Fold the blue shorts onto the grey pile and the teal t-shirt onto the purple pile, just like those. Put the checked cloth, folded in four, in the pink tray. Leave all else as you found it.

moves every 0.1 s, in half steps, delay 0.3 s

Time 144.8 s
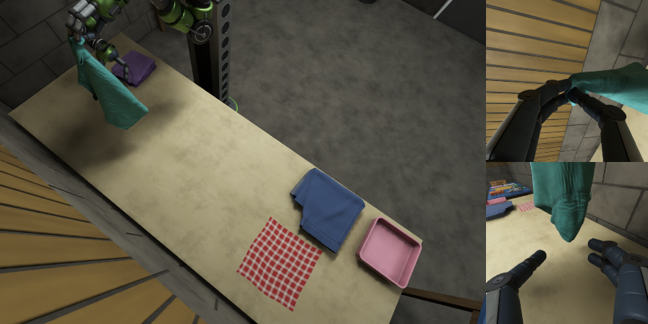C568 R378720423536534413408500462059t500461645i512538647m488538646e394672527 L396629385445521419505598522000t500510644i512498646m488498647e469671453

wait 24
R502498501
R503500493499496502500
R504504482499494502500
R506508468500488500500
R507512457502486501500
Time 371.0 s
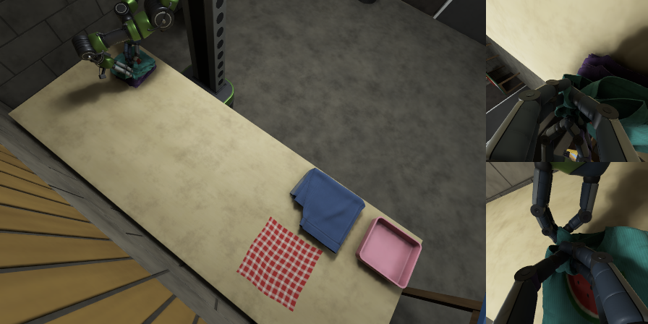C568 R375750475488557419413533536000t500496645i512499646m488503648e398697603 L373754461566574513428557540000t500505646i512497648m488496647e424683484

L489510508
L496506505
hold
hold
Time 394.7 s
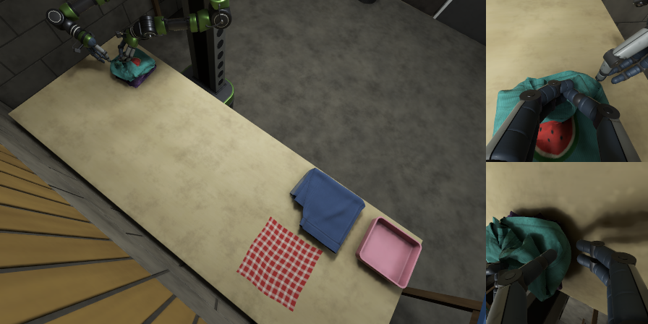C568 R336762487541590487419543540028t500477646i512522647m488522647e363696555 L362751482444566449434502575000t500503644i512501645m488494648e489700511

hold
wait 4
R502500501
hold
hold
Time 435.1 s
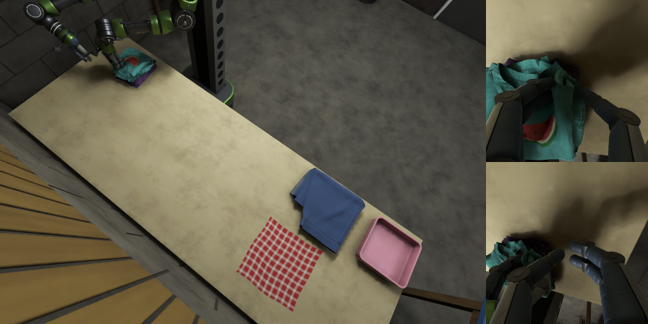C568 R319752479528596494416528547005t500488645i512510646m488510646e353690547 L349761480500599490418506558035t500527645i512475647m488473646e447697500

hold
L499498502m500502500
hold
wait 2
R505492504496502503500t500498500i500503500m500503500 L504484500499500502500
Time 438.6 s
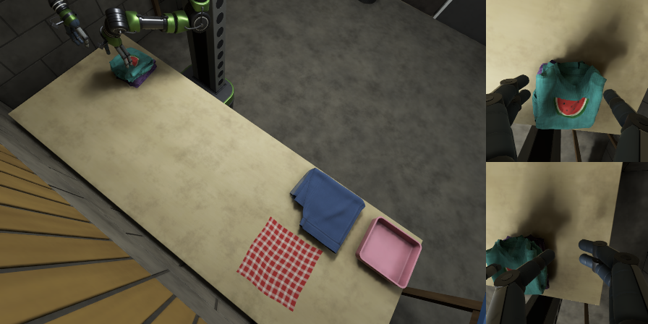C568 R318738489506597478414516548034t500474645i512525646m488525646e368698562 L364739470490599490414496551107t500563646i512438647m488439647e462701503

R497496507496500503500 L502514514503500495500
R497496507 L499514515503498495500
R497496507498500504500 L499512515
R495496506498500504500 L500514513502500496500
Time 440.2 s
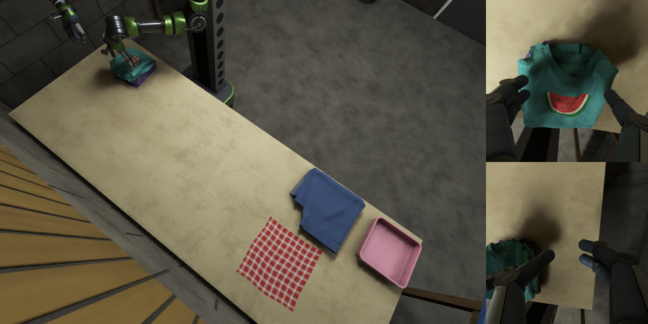C568 R314736493497596473413511549034t500474645i512525646m488525646e371699565 L364750477499600499413500549108t500563646i512438647m488439647e460700502

hold
L502504501
L502510501
R502498501 L502518501
L503524499
L503528499
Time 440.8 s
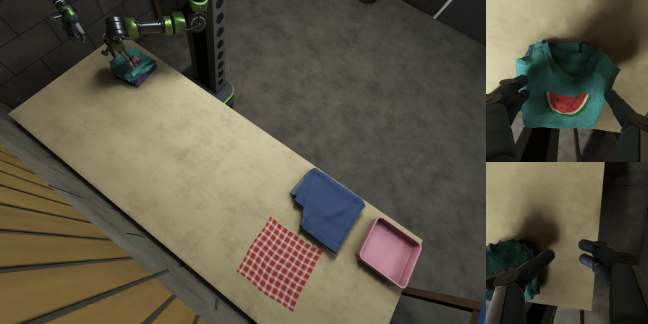C568 R314736493496596472413511549034t500474645i512525646m488525646e371699565 L365752477500600500413500549108t500563646i512438647m488439647e460700502

L504528502
L502528501
L502528501
L502530501
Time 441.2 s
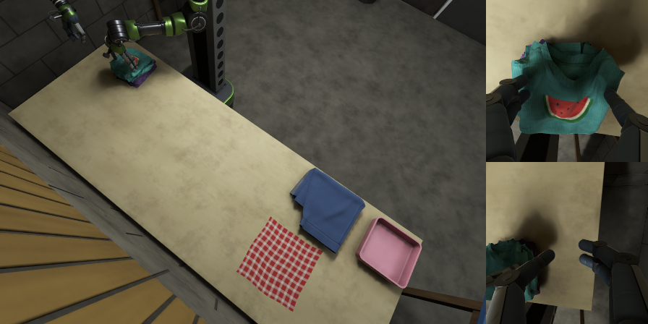C568 R314736493496596472413511549034t500474645i512525646m488525646e371699565 L365756477500600500413500549108t500563646i512438647m488439647e460700502

L502528501
L504524502
L504520502m500501500
L504518502t500499500
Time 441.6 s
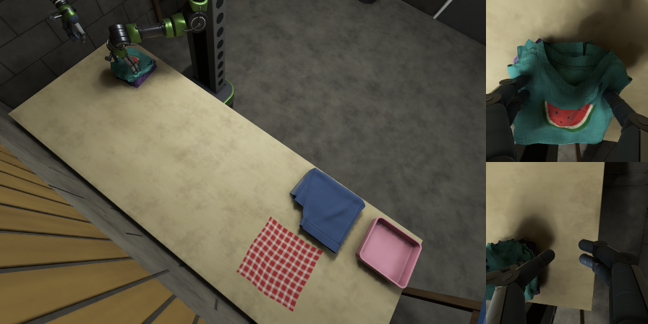C568 R314736493496596472413511549034t500474645i512525646m488525646e371699565 L365761477500600500413500549109t500564646i512438646m488438647e460700502

Li500503501
Lm500504501
L506516501
Li500504502
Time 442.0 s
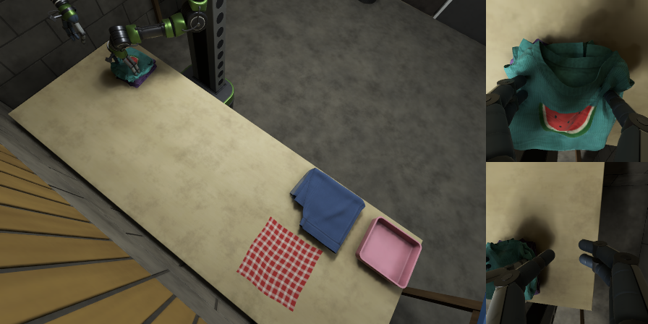C568 R314736493496596472413511549034t500474645i512525646m488525646e371699565 L364762477501600499413501549111t500563645i512436646m488435646e459700502

Li500505502m500505502
L506510501m500506502
L506494501i500506502
L505476503m500506502
L505458503
L505448503
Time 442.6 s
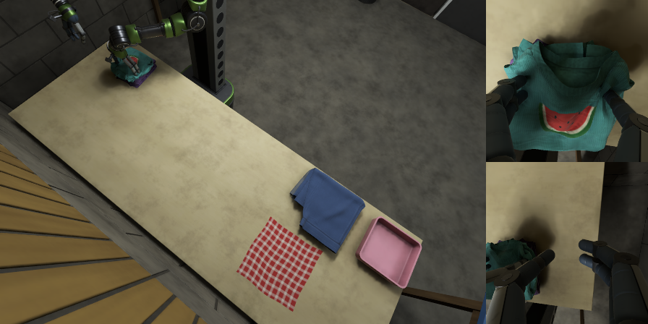C568 R314736493496596472413511549034t500474645i512525646m488525646e371699565 L364762477501600499413502549110t500563645i512436646m488436646e459700502

L505442504i500500499m500499500
L503448504i500498499m500497499
L501466503i500497499
hold
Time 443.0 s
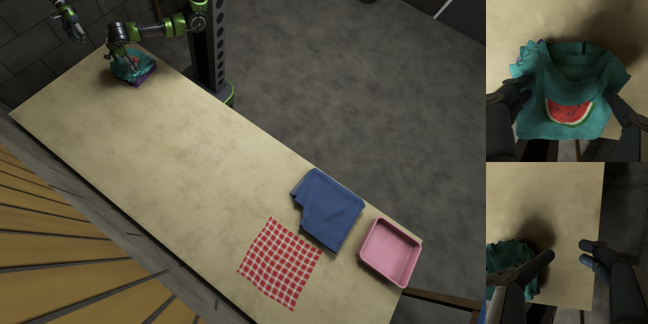C568 R314736493496596472413511549034t500474645i512525646m488525646e371699565 L365755477500600500413500549104t500563645i512441648m488441648e460700502

hold
L503498499
hold
L503498499
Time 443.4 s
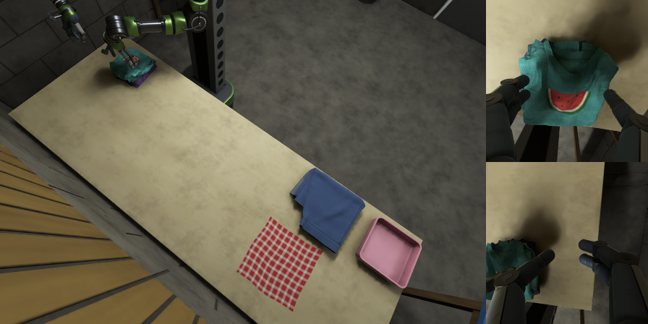C568 R314736493496596472413511549034t500474645i512525646m488525646e371699565 L365750478500600500413499549107t500563645i512439647m488439647e460700502

L498502495
L493504488
L485506480
L481508474
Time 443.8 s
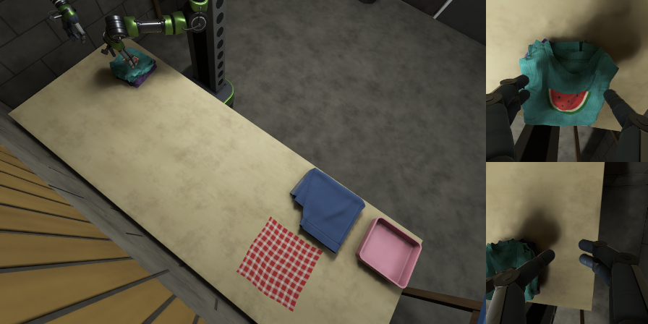C568 R314736493496596472413511549034t500474645i512525646m488525646e371699565 L365750477500600500413500549107t500563645i512439647m488438647e460700502

L481512474
L485520480
L493528488
L498534495
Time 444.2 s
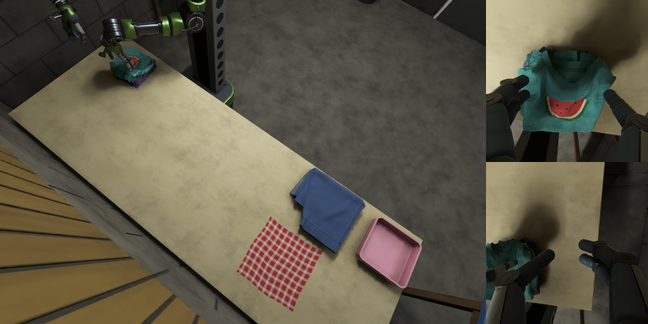C568 R314736493496596472413511549034t500474645i512525646m488525646e371699565 L362752473500600500413500549107t500563645i512439647m488438647e456699500

L501538498
L501536498
L501530498
L503522499
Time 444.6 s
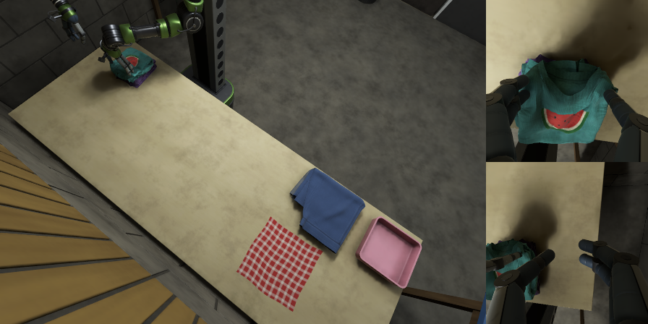C568 R314736493496596472413511549034t500474645i512525646m488525646e371699565 L360757471500600500413500549107t500563645i512439647m488438647e454699499

L502512501
hold
hold
hold
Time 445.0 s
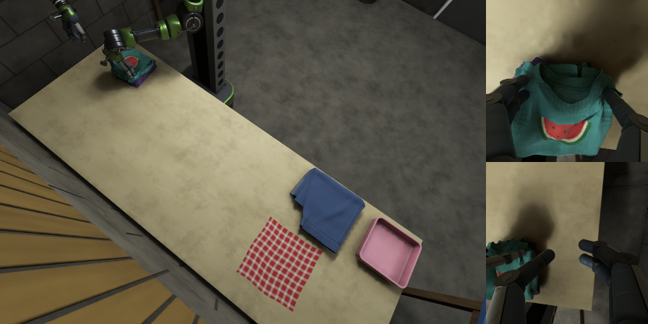C568 R314736493496596472413511549034t500474645i512525646m488525646e371699565 L360762471500600500413500549108t500563645i512439647m488437646e454699499

L504494502t500501500
L504484502
L505468503
L506458505
L510454511
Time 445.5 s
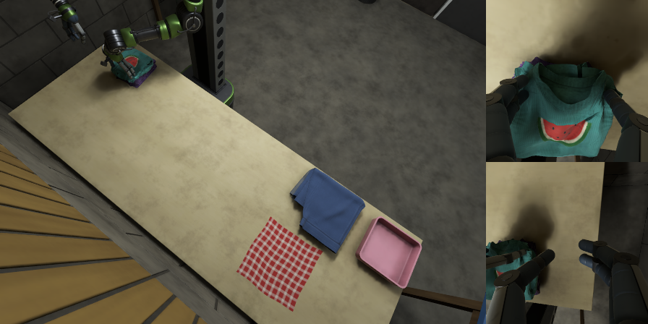C568 R314736493496596472413511549034t500474645i512525646m488525646e371699565 L360761471500600500413500549108t500563645i512438647m488437646e454699499

L515460520t500499500
L522470528
L527480537
L530486540
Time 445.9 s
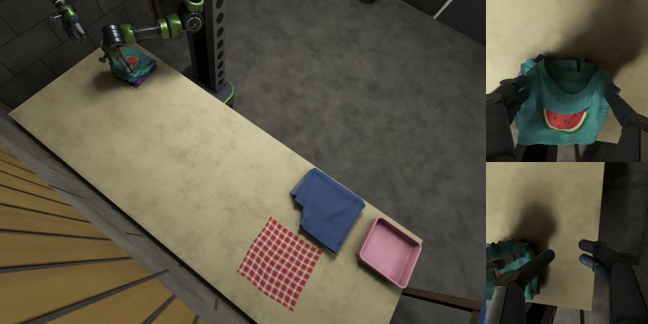C568 R314736493496596472413511549034t500474645i512525646m488525646e371699565 L361754472499600500413499549108t500564645i512438647m488438647e456699500

L531488543
L531492541
L531498543
L531506543
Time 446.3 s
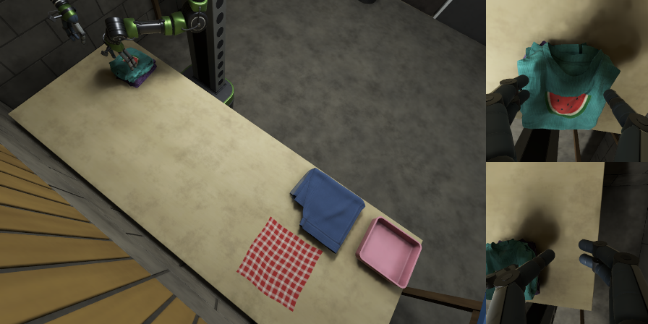C568 R314736493496596472413511549034t500474645i512525646m488525646e371699565 L365751479499600500413499549107t500563645i512438647m488438647e462701503

L529510542
L521520534
L516532523
L509542513
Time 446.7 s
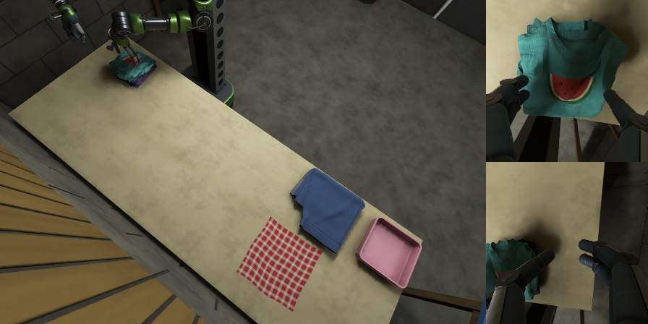C568 R314736493496596472413511549034t500474645i512525646m488525646e371699565 L371751486500600500413500549107t500563645i512438647m488438647e469701506

L506546505
L505540504
L504532502
L504518502
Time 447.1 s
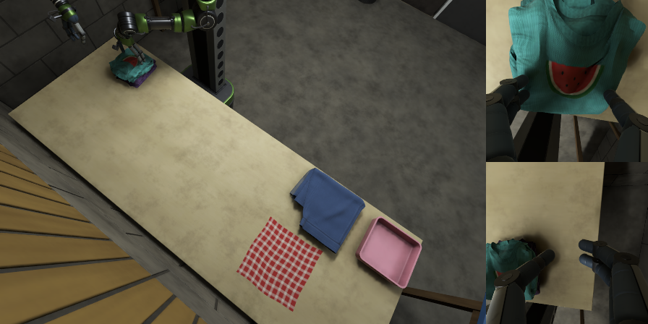C568 R314736493496596472413511549034t500474645i512525646m488525646e371699565 L373756490500600500413500549107t500563645i512438647m488438647e471701507

L502508501
hold
hold
L502486501499500502500
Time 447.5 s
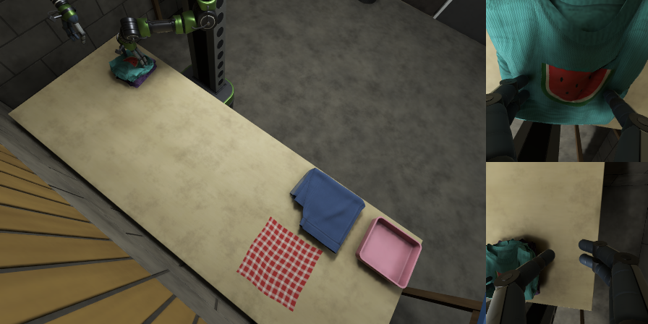C568 R314736493496596472413511549034t500474645i512525646m488525646e371699565 L373762490500600500413500549108t500563645i512438647m488438647e471701507

L502466501496500503500
L503440499493500506500
L503422493490500506500
L511418476489502510500
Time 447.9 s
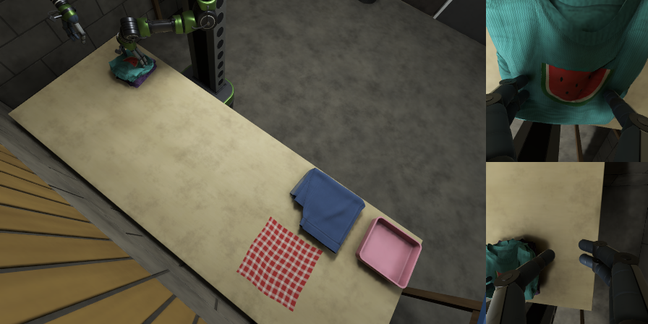C568 R314736493496596472413511549034t500474645i512525646m488525646e371699565 L373761490500600500413500549108t500563645i512438647m488438646e471701507

L521424459484502515500
L528432445483502516500
L529436443483502518500
L526444450486504516500
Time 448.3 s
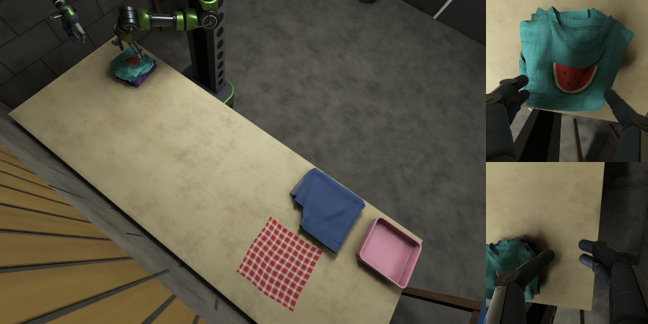C568 R314736493496596472413511549034t500474645i512525646m488525646e371699565 L374746486493599492413498550108t500563645i512438647m488438647e475701508

L520458463488502512500
L512474479
L504488491496500503500
hold
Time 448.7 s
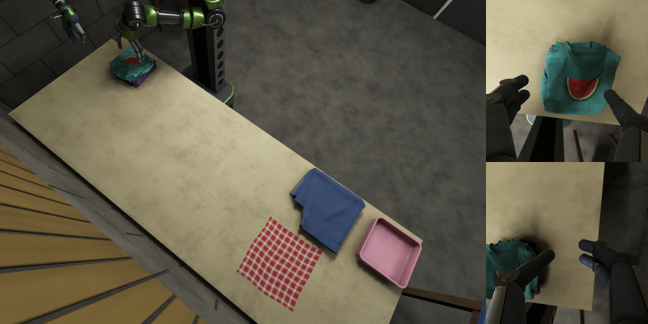C568 R314736493496596472413511549034t500474645i512525646m488525646e371699565 L378736477483597484415494552108t500563645i512438647m488438647e480701511

hold
L502500501
Rt500497500i500503500m500503500 L503500499t500496500i500504500m500504500
R505498498500496504500 L504500495496506500500t500488500i500512500m500512500
R509498495499490511500 L504498486492514498500t500488500i500512500m500512500
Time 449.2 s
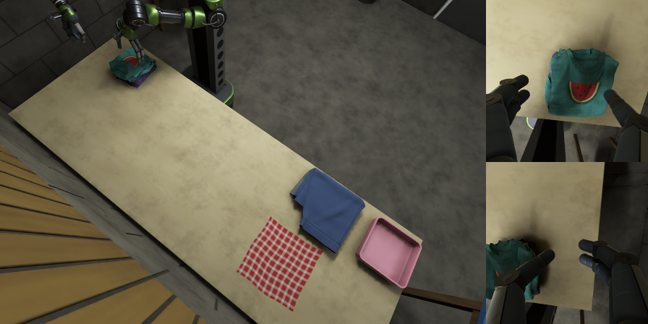C568 R314736493496596472413511549034t500474645i512525646m488525646e371699565 L379735476482597482415494552108t500563645i512438647m488438647e481701511

R515498492498480519500 L507498477486524498500t500488500i500512500m500512500
R519498489497474525500 L507498466481532498500t500488500i500512500m500512500
R522498486498472528500 L507498461479536497500t500488500i500512500m500512500
R521498488498470528500 L508498460478538496500t500488500i500512500m500512500
